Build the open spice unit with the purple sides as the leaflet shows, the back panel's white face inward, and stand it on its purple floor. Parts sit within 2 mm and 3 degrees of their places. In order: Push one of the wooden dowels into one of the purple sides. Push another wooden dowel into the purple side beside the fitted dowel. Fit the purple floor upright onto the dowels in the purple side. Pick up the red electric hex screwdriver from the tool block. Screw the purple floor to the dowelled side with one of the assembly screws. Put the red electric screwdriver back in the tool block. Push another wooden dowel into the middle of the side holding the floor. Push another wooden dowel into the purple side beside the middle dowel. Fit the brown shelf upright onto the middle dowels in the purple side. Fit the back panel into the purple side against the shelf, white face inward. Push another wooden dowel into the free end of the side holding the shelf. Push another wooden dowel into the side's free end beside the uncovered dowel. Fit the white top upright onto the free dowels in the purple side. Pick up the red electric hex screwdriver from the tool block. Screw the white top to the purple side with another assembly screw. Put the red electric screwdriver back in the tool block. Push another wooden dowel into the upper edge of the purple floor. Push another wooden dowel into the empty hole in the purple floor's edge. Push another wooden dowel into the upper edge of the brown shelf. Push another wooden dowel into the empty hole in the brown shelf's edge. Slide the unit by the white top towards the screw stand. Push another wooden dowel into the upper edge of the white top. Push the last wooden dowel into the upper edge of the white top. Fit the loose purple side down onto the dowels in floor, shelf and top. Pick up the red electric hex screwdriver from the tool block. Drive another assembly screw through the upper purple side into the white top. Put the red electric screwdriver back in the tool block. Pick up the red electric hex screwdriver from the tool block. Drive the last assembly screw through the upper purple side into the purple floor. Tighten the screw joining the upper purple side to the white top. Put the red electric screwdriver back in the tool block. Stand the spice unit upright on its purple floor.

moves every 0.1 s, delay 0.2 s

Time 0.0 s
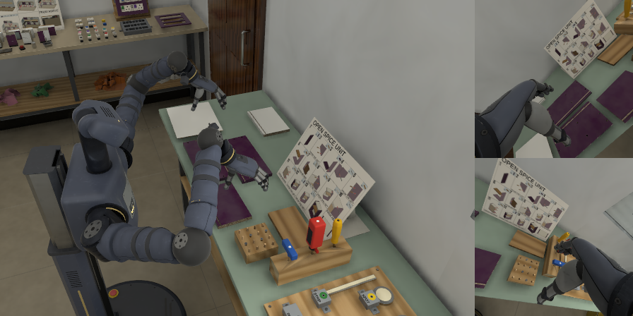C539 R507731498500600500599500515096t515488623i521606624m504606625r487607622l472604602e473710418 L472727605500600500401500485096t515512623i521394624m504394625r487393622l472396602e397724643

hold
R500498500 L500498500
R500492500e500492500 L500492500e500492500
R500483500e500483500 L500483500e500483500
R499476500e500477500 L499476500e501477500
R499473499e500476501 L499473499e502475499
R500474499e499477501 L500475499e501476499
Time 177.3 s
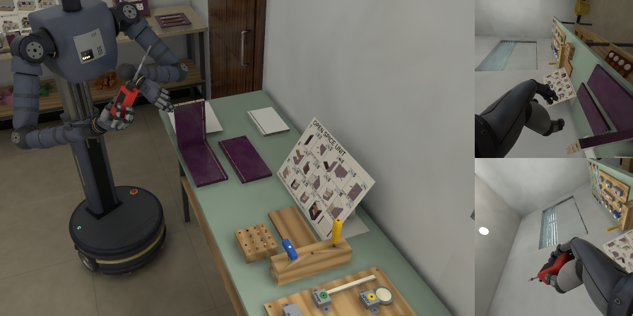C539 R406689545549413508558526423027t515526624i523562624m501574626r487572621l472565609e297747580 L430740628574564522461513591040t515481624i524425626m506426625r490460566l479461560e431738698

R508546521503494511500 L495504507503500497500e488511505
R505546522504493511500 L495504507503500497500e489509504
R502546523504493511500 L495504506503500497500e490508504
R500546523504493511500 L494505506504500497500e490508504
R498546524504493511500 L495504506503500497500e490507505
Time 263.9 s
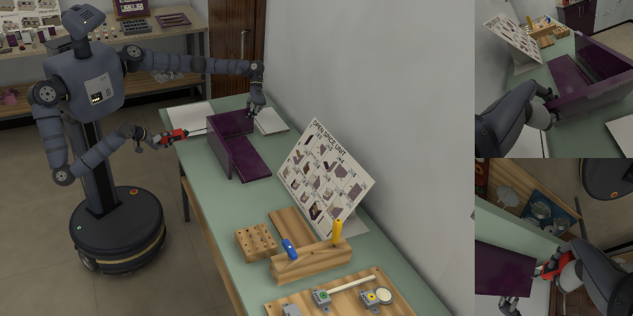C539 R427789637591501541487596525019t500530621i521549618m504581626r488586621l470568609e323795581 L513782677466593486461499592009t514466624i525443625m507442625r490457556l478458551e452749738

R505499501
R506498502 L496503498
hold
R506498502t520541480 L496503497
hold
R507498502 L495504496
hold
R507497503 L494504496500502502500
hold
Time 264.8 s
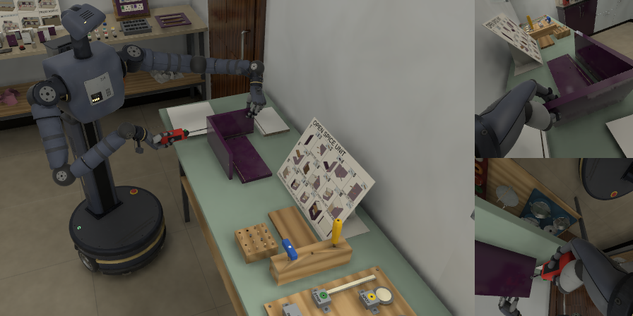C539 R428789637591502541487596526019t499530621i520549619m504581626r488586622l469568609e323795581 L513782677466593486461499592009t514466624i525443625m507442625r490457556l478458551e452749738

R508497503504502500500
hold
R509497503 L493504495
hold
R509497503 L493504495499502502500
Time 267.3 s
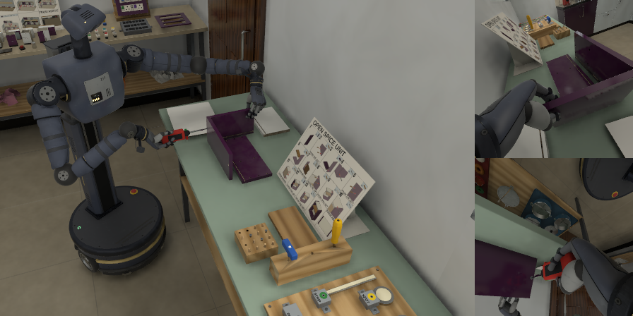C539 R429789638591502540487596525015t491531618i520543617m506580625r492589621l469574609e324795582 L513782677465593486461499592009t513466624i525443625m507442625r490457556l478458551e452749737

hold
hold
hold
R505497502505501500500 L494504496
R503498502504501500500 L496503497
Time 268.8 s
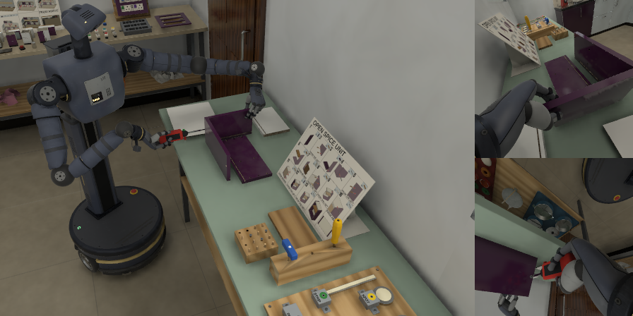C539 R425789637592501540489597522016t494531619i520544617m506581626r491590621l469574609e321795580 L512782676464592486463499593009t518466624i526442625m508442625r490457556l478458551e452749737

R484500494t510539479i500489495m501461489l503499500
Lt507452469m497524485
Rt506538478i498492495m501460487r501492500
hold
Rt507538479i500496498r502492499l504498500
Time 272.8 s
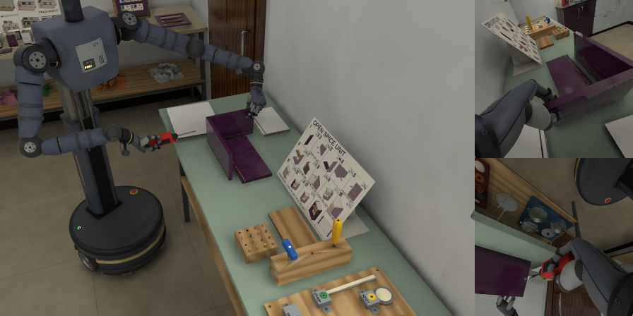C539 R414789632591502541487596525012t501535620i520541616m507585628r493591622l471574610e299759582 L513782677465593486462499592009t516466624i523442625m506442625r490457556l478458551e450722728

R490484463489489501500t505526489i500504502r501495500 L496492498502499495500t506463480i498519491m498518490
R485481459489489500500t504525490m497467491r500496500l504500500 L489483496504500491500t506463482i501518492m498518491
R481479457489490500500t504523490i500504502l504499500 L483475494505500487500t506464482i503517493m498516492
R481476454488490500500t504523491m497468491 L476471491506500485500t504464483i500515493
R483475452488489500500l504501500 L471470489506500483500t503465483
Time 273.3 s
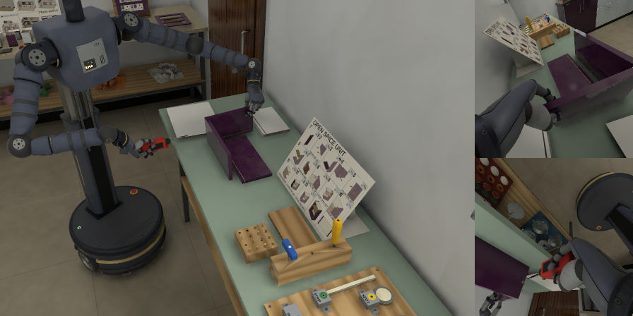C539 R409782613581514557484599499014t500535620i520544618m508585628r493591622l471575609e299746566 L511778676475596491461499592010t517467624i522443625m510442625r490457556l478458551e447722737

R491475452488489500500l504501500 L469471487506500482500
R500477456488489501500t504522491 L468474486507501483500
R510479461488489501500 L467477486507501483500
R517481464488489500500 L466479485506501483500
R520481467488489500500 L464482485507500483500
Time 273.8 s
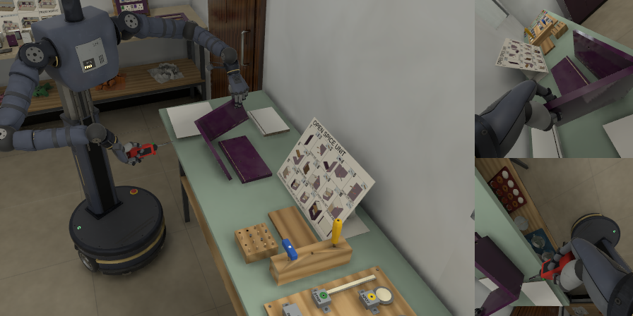C539 R404770590568529568485595474015t499535620i520544618m507585628r493591622l471576610e295730554 L498763671507600504461499592010t517467624i522442625m510442625r490457556l478458551e442711756

R521482469488489501500 L462485485507500483500
R522482471488489501500 L461489484507500482500t503466484i499515494
R523482473488489501500 L461493484507500482500
R524482475488489500500 L461497484508500483500
R524483476488489500500 L461501485508500483500
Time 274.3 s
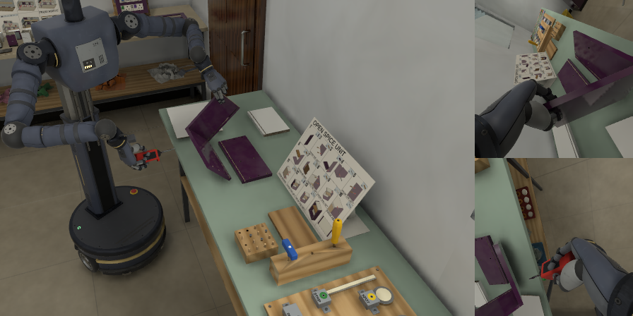C539 R415761573552545572493587451015t499535620i520545618m507585628r493591622l471576610e309723550 L480753663540590516461501592010t517467624i523443625m510442625r490457556l478458551e441709758

R524483478488489501500 L462505485508500483500
R524483481487490501500 L462508485508500483500
R524484484487490501500 L462512485508500483500i497514494m495517491
R524485486488489501500 L463515486509500483500e493536456
R524486489488489500500 L466517487509499484500
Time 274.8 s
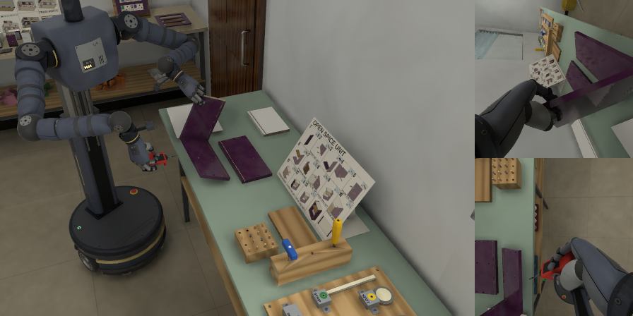C539 R426753561537562569505573432015t499535620i520545618m507585628r493591622l471576610e326715550 L460751655567569526462503592010t517467624i524442625m510442625r490457556l478458551e443726743

R523487491487489500500 L469518488508499485500
R523487493487489501500 L474517491507500487500e484527471
R522487494488489501500 L482514494506500489500e482523481
R522489496488490501500 L489511497505499492500e483519489
R521489498487490500500t505522492i500502501r499496500l504501500 L491506497503499495500e486514492
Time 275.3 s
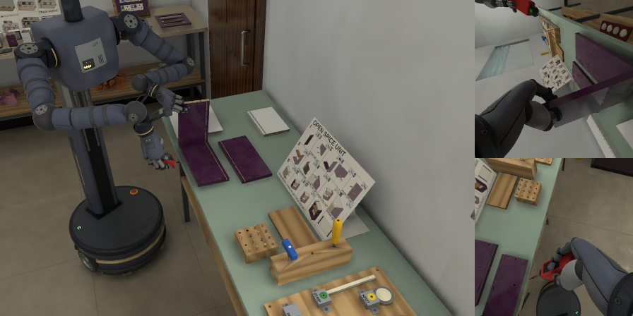C539 R438746555522577559520556420015t499534620i520545618m507585628r493591622l471576610e340706553 L443756648584544533462502593010t516467624i524442625m508442625r490457556l478458551e437743722

R519490499487489500500 L493504498502500497500e492508496
R518491499488489500500 Lt505470487i497512495m497515492
R518492501488489501500 Lt502487496i499505498m498506497
R519493502487489501500l504502499 Lt500501500i500499500m501500500
R518494504487489500500 Lt500502500i501498500m501498500
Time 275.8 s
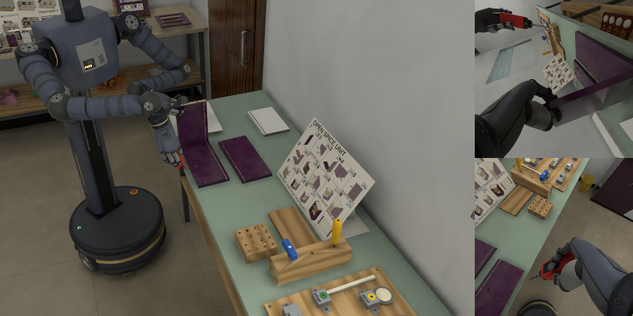C539 R448742554511589544537537415015t499534620i520545618m506584628r492591621l471576610e352699559 L440757647587536534462503593010t516467624i523442625m507442625r490457556l478458551e432749719

R517495505488489500500 Lt501502500i500497500m501497500
R515496506488489500500i500501500l504500500 Lt501503500i500496500m500496500
R515497507487489500500 L498500500t501509500i500490500m500490500r500502503l501502502
R515499509487489501500 L492497497t500510500i500489500m499489500r500501503l500501502e493506494
R514500510488489501500 L485494494t500506500r500502507l500501504e484514489
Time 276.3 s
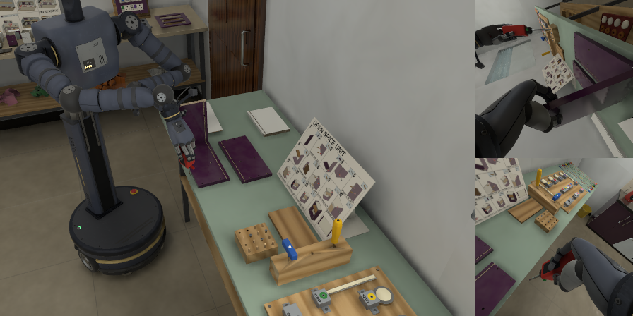C539 R457740555504597526553520418015t499534620i520545618m506584628r492591621l471576609e360695565 L440758647586537535462502593017t515471624i524439625m508439625r490457556l478458551e432749719

R513501511488489500500 L480492493t499502500m499496500r500500504l500501503e479518486
R511502511488489500500 L478491492m499499500r500501503l501503504e477518485
R507501508491493500500 L478490492r500500502l501502503e475517484
L479491492l501501504e475515485
L486494495r500500502e483510490
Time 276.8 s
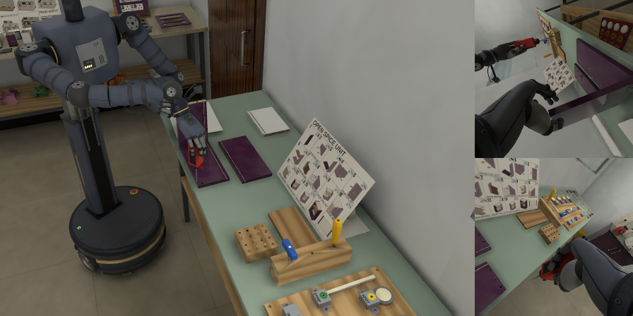C539 R465742560500600502570502429015t499534620i520544618m506584628r492591621l471575610e366694570 L431755643586537535462501593036t515479624i524428625m507428625r490459562l479461556e424756713

Lr500500502
hold
Lr500501501
hold
hold
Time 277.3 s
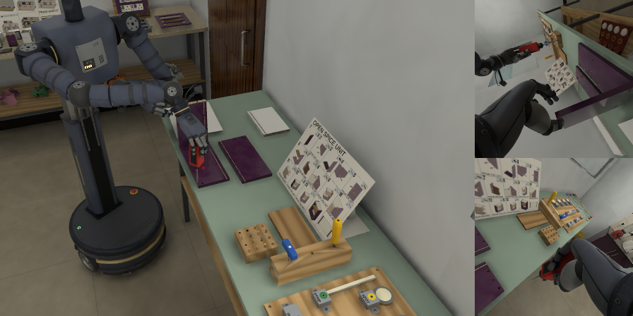C539 R465742560500600500571500429015t499534620i520544618m506584628r492591621l471575610e366694571 L427753641586537535462501593036t515479624i524428625m506428625r490459565l479461559e417760709

hold
hold
hold
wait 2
R497496502 L498490490496503506500e489505496
R495494504 L498480481492507511500e481509491
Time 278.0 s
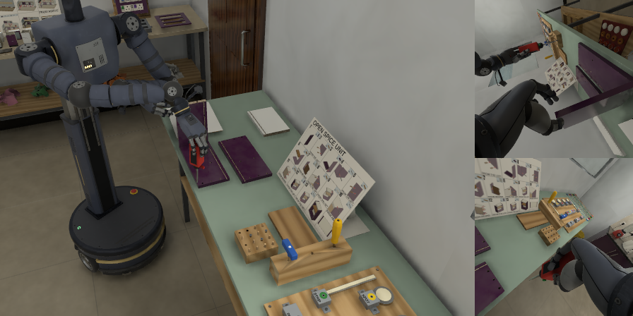C539 R465742560500600500571500429015t499534620i520544618m506584628r492591621l471575610e366694571 L427753641586537535462501593036t515479624i524428625m506428625r490460566l479461559e417760709

R494494505 L498477477490509513500e486507486
R494494505 L499477477490509513500e495502483
R495494504 L500476477489509513500
R496494504 L500477477489509513500
R495495505 L500478478490509513500
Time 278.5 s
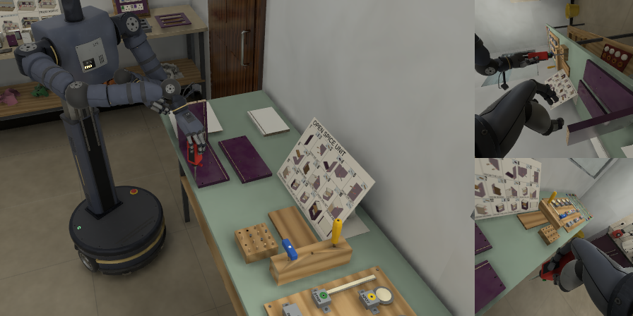C539 R463740562500600500571500429015t499534620i520544618m506584628r492591621l471575610e364693569 L426744632581555519472508596036t515479624i524428625m506428625r490460566l479461559e411763703

R495494505 L499477478490509513500
R494494504 L499477477489509513500
R494494504 L500478477489509513500e508491483
R495495505 L501479478490509513500e520485487
R496495505i500502501r499496501 L501478478490509513500e526482491
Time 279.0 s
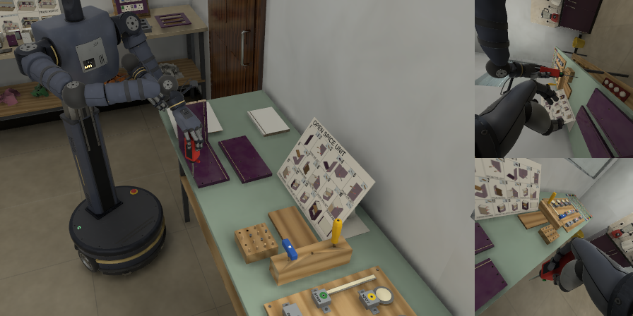C539 R460737564500600500571500429015t499534620i520544618m506584628r492591621l471575610e362692567 L426733618566575494484522596036t515479624i524428625m506428625r490460566l479461559e411761692

R496494505 L502478479490508513500e527481494
R495494504 L503480481490508513500e526482498
R494494504 L506481486492508515500e524484503
R494494504 L511483495494507516500e521486508
R495493505r499497500 L520491514499503515500e518490516
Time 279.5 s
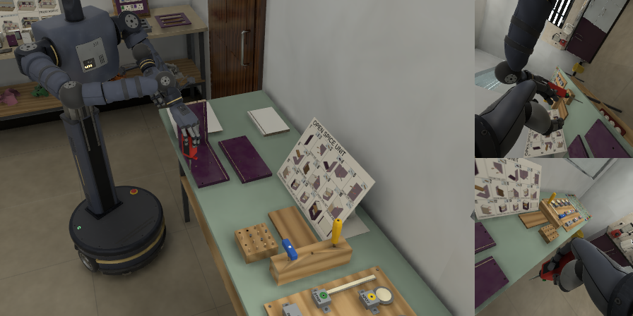C539 R458735566500600500571500429015t499534620i520544618m506584628r491590622l470575610e361691565 L426722605543585470492537593036t515479624i524428625m506428625r490460566l479461559e423752687

R495494505 L528500531505500513500e515495522
R495494506 L530504541508498510500
R495494505 L529507544510497508500
R495494504 L528509544511497508500
R494494503 L528510543511497508500e518486540
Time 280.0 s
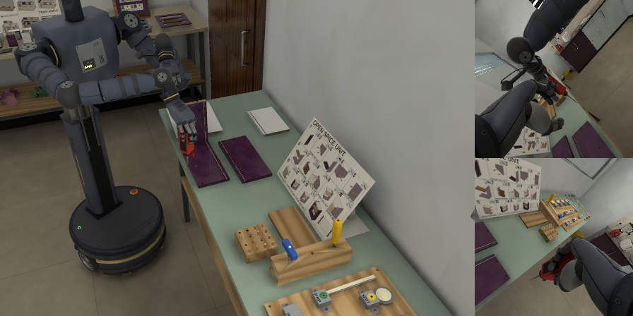C539 R455733568500600500571500429015t499534620i520544618m506584628r491590622l470575610e359690563 L435719612520593468488534593036t515479624i524428625m506428625r490460566l479461559e433747696

R494495504 L529509542511496507500e523477551
R495495505 L530509543512496507500e521472554
R495494506 L529509544511496508500e513474549
R495494504 L527508541510497507500e507478542
R496496502 L516505525506498504500e504486525
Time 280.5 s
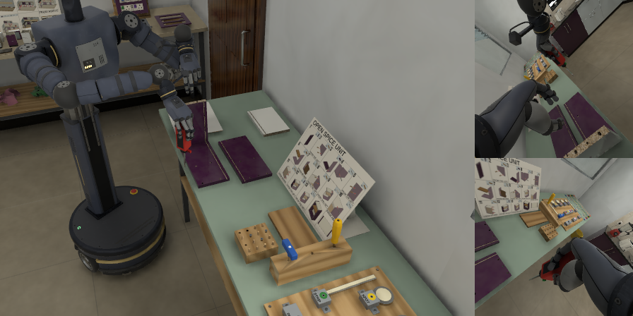C539 R452730570500600500571500429015t499534620i520544618m506584628r491590622l470575610e358689562 L452724639507599491477511597036t515479624i524428625m506428625r490460566l479461559e442738719

L505501508e502494509
L499500500501500500500
hold
R500498500 L499499500
R500493501e501494501 L500494500e500495499
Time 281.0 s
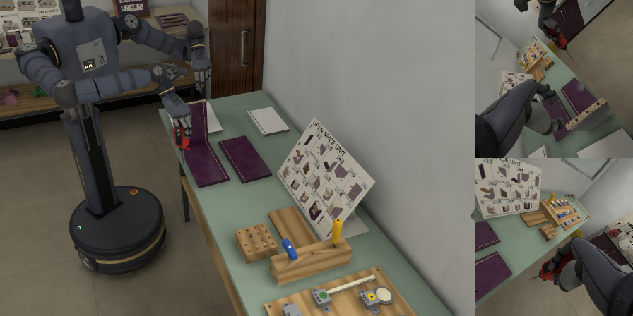C539 R451729572500600500571500429015t499534620i520544618m506584628r491590622l470575610e357689562 L459727651500600500474500596036t515479624i524428625m506428625r490460566l479461559e444732731

R500485502e501486501 L500486500e500487499
R499478501e501479500 L499480500e500481500
R499476500e500478500 L498478500e500479500
R499479500e500479500 L499479501e499480501
R499486500e500484500 L499485501e499485501
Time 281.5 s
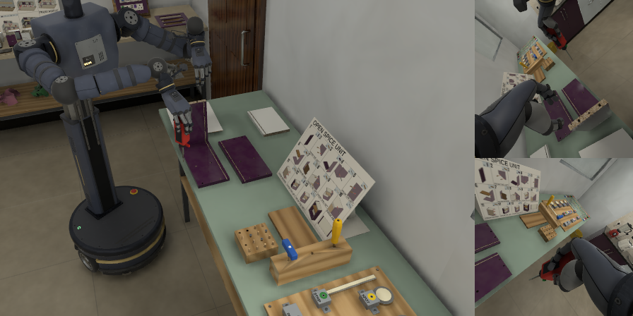C539 R451724572500600500571500429015t499534620i520544618m506584628r491590622l470575610e357683562 L459721650500600500474500596036t515479624i524428625m506428625r490460566l479461559e444727731

Re500493500
R500498500 L500500500
hold
hold
hold
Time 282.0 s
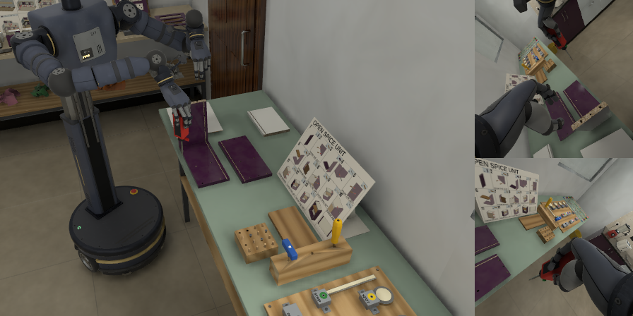C539 R451718571500600500571500429015t499534620i520544618m506584628r491590622l470575610e357677562 L459715650500600500474500596036t515479624i524428625m506428625r490460566l479461559e444720731

B500500498
R499498501 B500500490
B500500475
R498499498 B500500459
L498499497 B500500446
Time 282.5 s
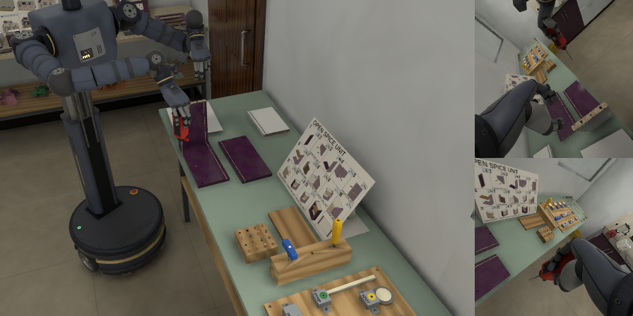C539 R450718571500600500570500429015t499534620i520544618m506584628r491590622l470575610e356677561 L459715649500600500475500597036t515479624i524428625m506428625r490460566l479461559e444720730

B500500437
L497499498 B500500430
R498498500 B500500428
B500500429
B500500435
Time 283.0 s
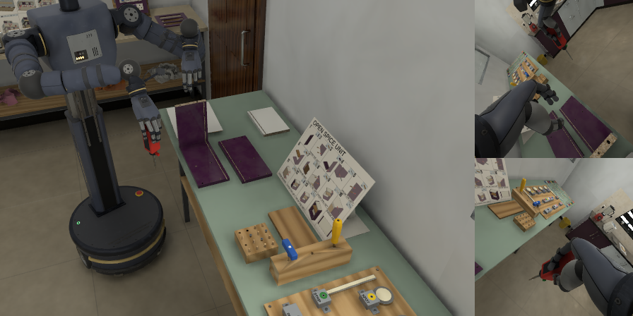C539 R425718547500600500554500416015t499534620i520544618m506584628r491590622l470575610e331677558 L450715622500600500495500600036t515479624i524428625m506428625r490460566l479461559e452720705

B500500443
R501498502 B500500454
B500500468
R502498502 L502500502 B500500484
R503498502 L503500503 B502500496
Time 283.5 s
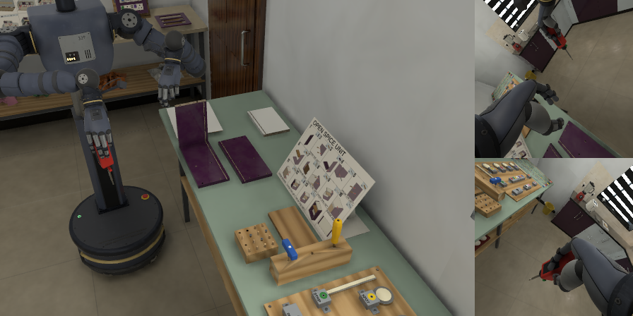C539 R392718528500600501533500406015t499534620i520544618m506584628r491590622l470575610e303677560 L433715596500600500518500598036t515479624i524428625m506428625r490460566l479461559e454720675

B506500501
R502499501 B512500501
B519500501
R499501497500500501500 B526500500
B531500500
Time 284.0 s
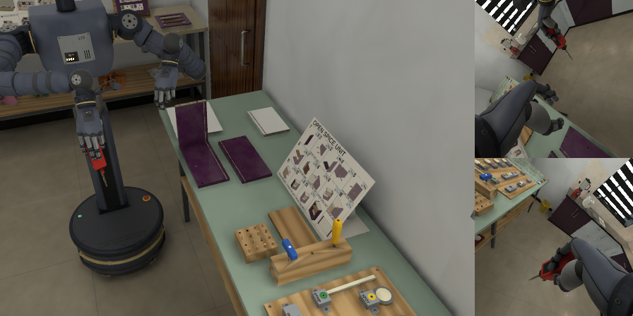C539 R390717525500600500531500405015t499534620i520544618m506584628r491590622l470575610e301677558 L432715592500600500521500598036t515479624i524428625m506428625r490460566l479461559e455720670

B537500500
B542500500
B547500500
L500500499 B551500500
B556500500
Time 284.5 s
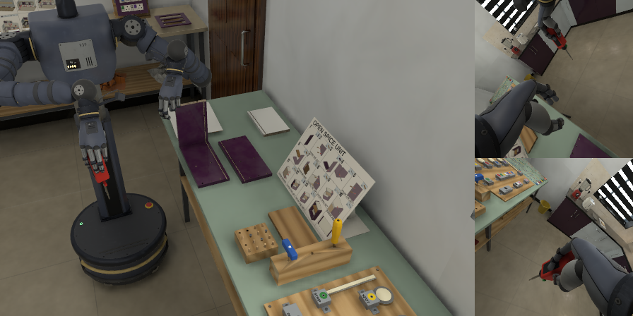C539 R396718508500600500531500405015t499534620i520544618m506584628r491590622l470575610e308677542 L439715575500600500521500598036t515479624i524428625m506428625r490460566l479461559e462720654

B560500500
B563500500
B565500500
B567500500
B569500500
